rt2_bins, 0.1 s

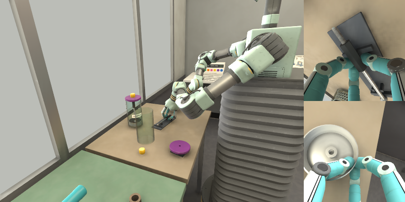R 525 -159 44, 64 -10 -76, -16 -99 0, 0, tips 0 -9 147, 6 3 145, -6 4 145. L 534 47 28, 40 -8 -91, -89 18 -41, 9, tips 0 20 146, 5 -6 146, -9 -6 144. Base. Camera 164 1010 520, 42 -84 -34, -90 -43 -5

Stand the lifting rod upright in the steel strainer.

0 128 128 123 128 128 128 255 128 127 128 129 129 129 127 129 129 128 128 128 128 128 128 255 128 127 127 129 128 129 127 128 128 128 128 128
